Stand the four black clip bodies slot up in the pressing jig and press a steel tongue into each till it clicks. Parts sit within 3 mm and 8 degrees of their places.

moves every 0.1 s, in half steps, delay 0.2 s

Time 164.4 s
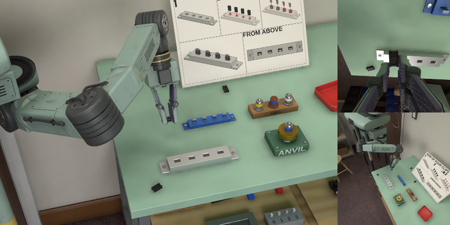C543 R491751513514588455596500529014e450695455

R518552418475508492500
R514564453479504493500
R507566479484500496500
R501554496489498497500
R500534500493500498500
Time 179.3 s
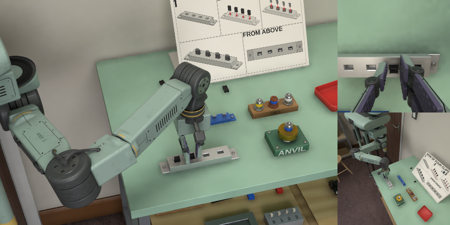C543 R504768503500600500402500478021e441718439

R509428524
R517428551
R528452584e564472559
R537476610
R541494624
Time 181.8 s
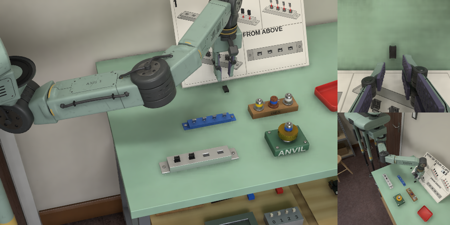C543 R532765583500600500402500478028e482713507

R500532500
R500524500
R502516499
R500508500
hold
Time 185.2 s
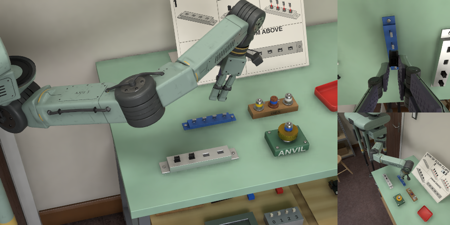C543 R523751539470595491529500404013e474703484

R485500409485404513500e474472468
R487500408484406511500e467472455
R487500410481408507500
R488504414481410505500
R491522424478418502500
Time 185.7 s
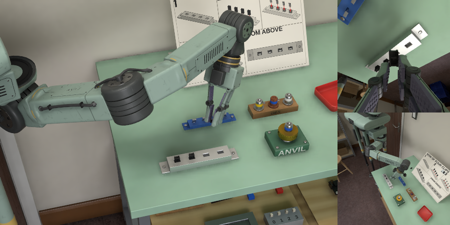C543 R518751513482588456593500462013e465696473

R493544438477432500500
R495562462479458500500
R498568484483482499500
R501554498489494499500
R500534500495498497500
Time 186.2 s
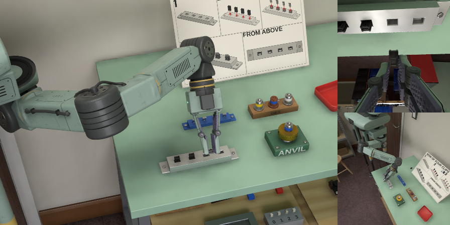C543 R516762497513577438598500521013e458695463

R498516501
R500504500500502500500
hold
R500500500
hold
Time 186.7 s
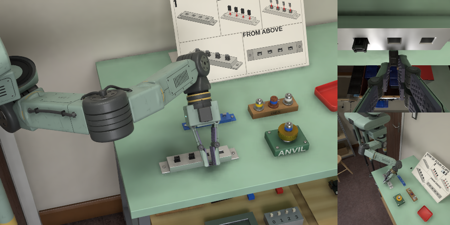C543 R516768497515574435598500522013e460697464

hold
R498504507
R497508511500498500500
R497506511
R498500509507500502500
R498494509523500506500
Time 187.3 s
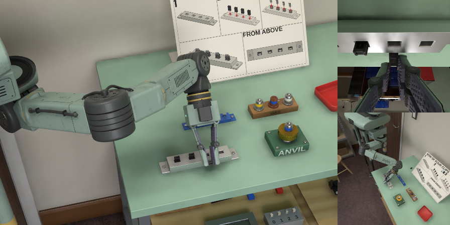C543 R516769498515574435597500522013e461698465

R499490511540500510500
R498490509547500512500
R499492504549500511500e462540440
R500494500551500511500e460548439
R500496500551500511500
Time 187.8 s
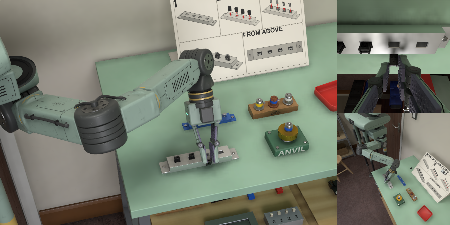C543 R515767500509591459597501522014e453703453

R500498500549500511500
R500500500541500511500
R500494500523500506500
R500488500509500502500
R500486500
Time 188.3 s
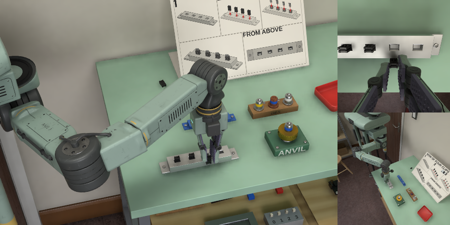C543 R515766500500600499597500523014e446714443

R501488502
R497492511
R493496521
R494500524
R496502522
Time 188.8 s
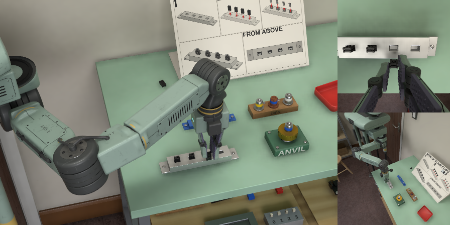C543 R515763502500600501597500523014e446712444

R496504516
R496506509
R499510504
R501514502
R500514500
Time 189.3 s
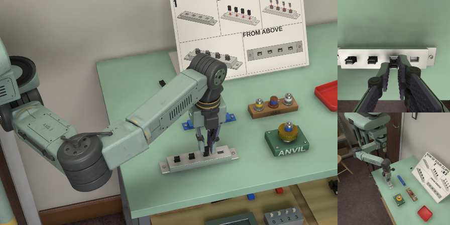C543 R514764506500600500597500522014e448713445

R499514498
R500512500
R500510500
hold
hold
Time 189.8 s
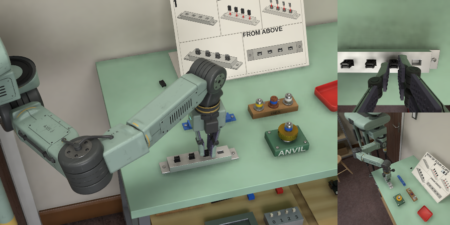C543 R514768506500600501597500522014e448714444

R500502500498500501507
hold
hold
hold
R500496500
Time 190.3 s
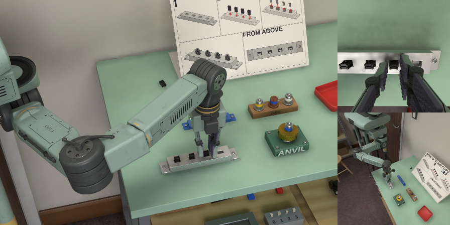C543 R514768506500600500597500523021e448714445

R500484500
R501468502500500500507
R495444512
R489426528502498499500
R477436558500496500500
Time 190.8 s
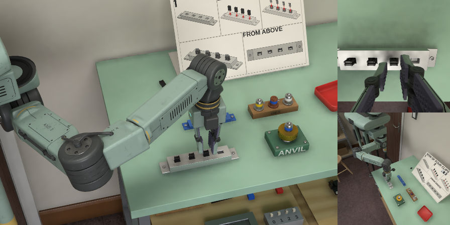C543 R514761507500600500597500523026e448711446

R467460588500494500500
R461482611500492500500
R457494620500492500500
R456500623501490502500
R454502623501490502500
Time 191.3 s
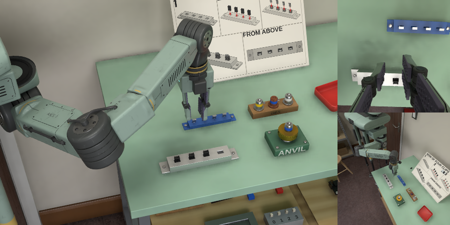C543 R505751531501600500596500528028e456703456

R454500623502492499500
R455500621502492499500
R455500621502490501500
R456500618500490500500e547504593
R462504602500494500500e543520586
